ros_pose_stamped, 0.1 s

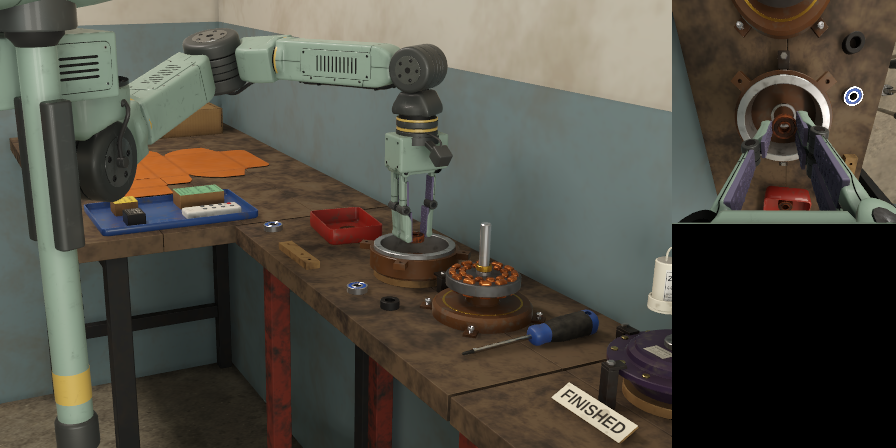R 660 -227 880, 0 0 -100, -93 36 0, 30. Base. Camera -400 -1068 1282, 69 66 -28, 69 -72 0
pose: {position: {x: 0.6605, y: -0.2270, z: 0.8799}, orientation: {x: -0.565, y: 0.825, z: -0.001, w: 0.000}}
gripper: {position: 0.0297}
base: {forward: 0.0000, left: 0.0000, turn_left: 0.000}

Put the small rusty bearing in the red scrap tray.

pose: {position: {x: 0.6642, y: -0.2164, z: 0.9149}, orientation: {x: -0.565, y: 0.825, z: 0.000, w: 0.000}}
gripper: {position: 0.0000}
base: {forward: 0.0001, left: 0.0000, turn_left: 0.000}
